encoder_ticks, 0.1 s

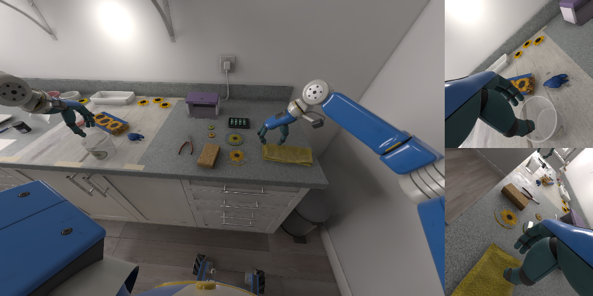R joints 66 46 -49 84 97 -78 -41, 595 -84 62, 0 -9 -100, 5 99 -9, 41, tips 15 19 124, 21 75 125, 4 75 125. L joints 67 125 -78 108 94 -44 27, 445 582 134, 0 0 -100, -93 -37 0, 42, tips 15 -18 124, 21 -75 125, 4 -75 125. Torso joints 569. Base. Head 12 45. Camera 132 18 461, 69 15 -71, 21 -98 0
2802,2571,1489,3006,3156,1162,1586,41,15,19,124,21,75,125,4,75,125,2810,3470,1157,3278,3123,1545,2358,42,15,-18,124,21,-75,125,4,-75,125,569,0,0,2048,2184,2561

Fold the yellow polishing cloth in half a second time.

2811,2551,1487,2981,3169,1143,1544,41,15,19,124,21,75,125,4,74,125,2810,3472,1158,3280,3122,1544,2359,42,15,-18,124,21,-75,125,4,-75,126,568,0,0,2048,2184,2561
